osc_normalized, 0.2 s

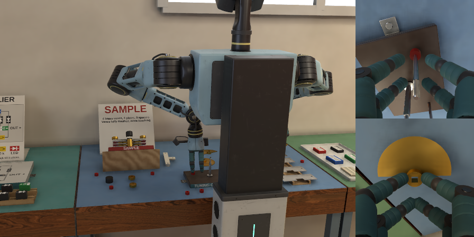R 558 -407 50, 8 -5 -100, 49 87 0, 15, tips 19 -15 130, 19 16 130, -19 5 127, -19 -5 127. L 261 77 49, -2 -8 -100, 97 -25 0, 25, tips 19 21 131, 19 -20 131, -19 -18 130, -19 18 130. Base. Camera -1211 458 666, 95 -19 -26, -19 -98 2

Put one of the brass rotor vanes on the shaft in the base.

[-0.133, 0.233, 0.123, 0.008, -0.007, 0.537, 1.00, 0.000, 0.000, 0.000, 0.000, 0.000, 0.000, 0.000, 0.000, 0.000, 0.000, 0.000, 0.000, 0.006, 0.013, 0.179, 0.001, 0.000, 0.022, 0.56, 0.000, 0.000, 0.000, 0.000, 0.000, 0.000, 0.000, 0.000, 0.000, 0.000, 0.000, 0.000, 0.000, 0.000, 0.000]
